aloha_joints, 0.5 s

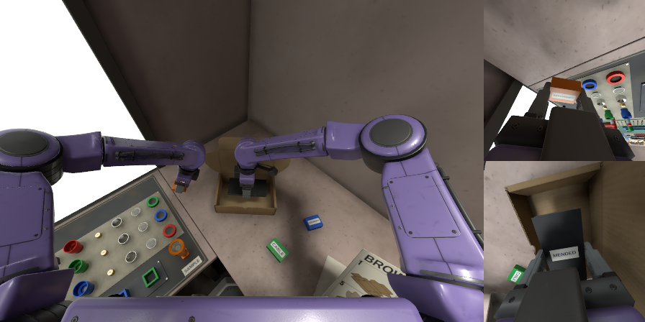R joints 102 11 54 88 -55 -69 1, 488 -20 109, -1 -1 -100, 100 -6 0, 74. L joints 103 33 50 99 -68 -93 0, 497 243 112, 2 42 -91, -100 5 0, 51. Torso joints 786. Base. Head 0 52. Camera 126 1 735, 62 0 -79, 0 -100 0
[1.804, 0.569, 0.875, 1.720, -1.187, -1.629, -0.001, 0.54, 1.789, 0.187, 0.950, 1.530, -0.959, -1.203, 0.017, 0.79, 0.786, 0.000, 0.000, 0.000, 0.001, 0.907]

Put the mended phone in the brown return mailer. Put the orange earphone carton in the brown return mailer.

[1.807, 0.566, 0.873, 1.726, -1.178, -1.632, 0.011, 0.52, 1.763, 0.172, 0.946, 1.504, -0.980, -1.183, -0.008, 0.75, 0.786, 0.000, 0.000, 0.000, 0.001, 0.907]
